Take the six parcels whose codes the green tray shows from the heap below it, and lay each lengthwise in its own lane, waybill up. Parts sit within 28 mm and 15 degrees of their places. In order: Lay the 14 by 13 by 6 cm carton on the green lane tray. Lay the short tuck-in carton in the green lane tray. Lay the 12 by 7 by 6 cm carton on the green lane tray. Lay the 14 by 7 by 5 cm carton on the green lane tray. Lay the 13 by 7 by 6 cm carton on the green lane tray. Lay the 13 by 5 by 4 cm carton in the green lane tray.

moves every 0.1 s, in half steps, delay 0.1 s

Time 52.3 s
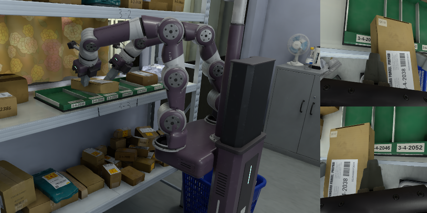C518 R439579568439579506544527586000e540525578 L423577543478580556572475564000e501518512

R399496531503498514500 L409502548512506505500
R401500531501498514500 L411504550510506505500
R403502531501500514500 L413508552510506503500
R407506531501500512500 L417514552510506503500
R417514528501500512500 L427522549508506503500
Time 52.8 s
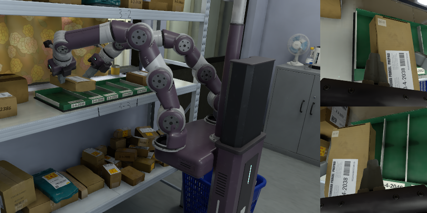C518 R414581579434574509543528586000e520540580 L397579554477575563576474559000e476527515

R440524520499498510500 L452528542
R465526513 L477530532
R486512501 L498518520504502498500
hold
hold
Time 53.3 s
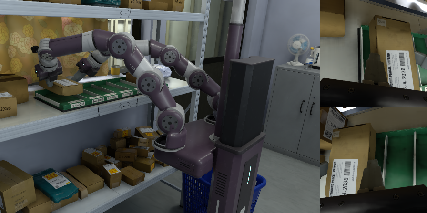C518 R403587585432572509542529586000e513548582 L386586560477573565578473557000e468532517

hold
hold
R495508489496500502500 L503512510500506496500
R495518487494502499500 L501522508499508494500
R495524487494502499500 L501528508499506494500
